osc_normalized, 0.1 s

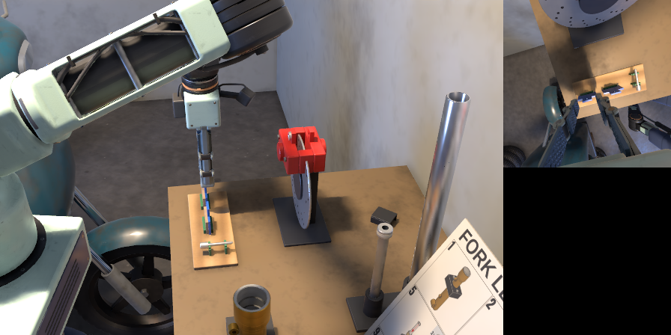R 445 -211 94, -1 0 -100, -98 -21 1, 40. Base. Camera -498 -380 810, 80 7 -60, 8 -100 -1

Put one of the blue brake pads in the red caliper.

[0.001, 0.008, -0.050, 0.000, 0.000, 0.000, 0.41, 0.000, 0.000, 0.000]
